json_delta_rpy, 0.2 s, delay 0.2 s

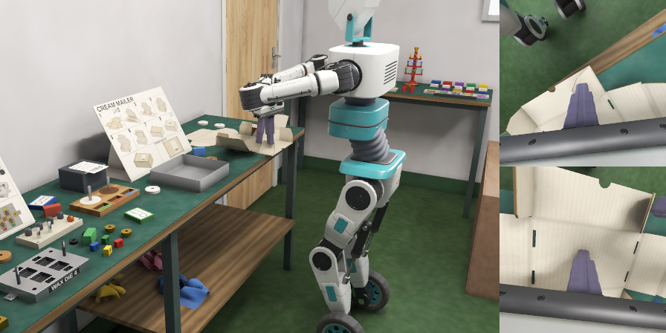R 489 0 16, -1 26 -97, -4 97 26, 0. L 384 94 55, -3 -10 -99, 38 92 -10, 0. Base. Camera -543 1942 696, 46 -82 -34, -87 -49 1

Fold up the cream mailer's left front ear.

{"left": {"position": {"x": -13.1, "y": 7.5, "z": 1.6}, "rotation": {"roll": 1.2, "pitch": -0.8, "yaw": -15.0}}}
